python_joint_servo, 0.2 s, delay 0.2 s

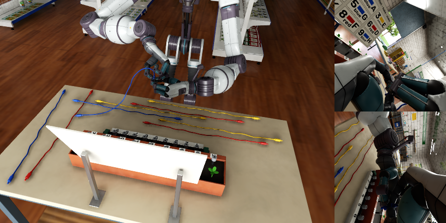R joints 61 42 -59 118 32 -54 -19, 705 -43 241, 72 -12 -68, 24 97 8, 1, tips 24 38 133, 28 65 135, 9 56 80. L joints 36 19 -25 91 102 -46 22, 697 -51 226, -26 -97 0, -97 26 1, 0, tips 24 -42 134, 35 -69 137, 9 -56 79. Torso joints 551. Base. Camera 1590 176 861, -74 -13 -66, -20 98 4
right.servo_j([1.067, 0.736, -1.021, 2.068, 0.553, -0.934, -0.327])
right.gripper.move(0.001)
right.move_thumb(0.024, 0.038, 0.133)
right.move_index(0.028, 0.065, 0.135)
right.move_middle(0.009, 0.056, 0.080)
left.servo_j([0.620, 0.337, -0.430, 1.580, 1.772, -0.801, 0.391])
left.gripper.move(0.000)
left.move_thumb(0.024, -0.042, 0.134)
left.move_index(0.035, -0.069, 0.137)
left.move_middle(0.009, -0.056, 0.079)
torso.move(0.551)
base.move(0.000, 0.000, 0.000)

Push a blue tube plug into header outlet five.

right.servo_j([1.067, 0.737, -1.022, 2.065, 0.554, -0.931, -0.330])
right.gripper.move(0.000)
right.move_thumb(0.026, 0.054, 0.126)
right.move_index(0.031, 0.051, 0.127)
right.move_middle(0.009, 0.055, 0.079)
left.servo_j([0.619, 0.339, -0.430, 1.582, 1.772, -0.801, 0.392])
left.gripper.move(0.010)
left.move_thumb(0.024, -0.034, 0.134)
left.move_index(0.029, -0.080, 0.135)
left.move_middle(0.009, -0.054, 0.087)
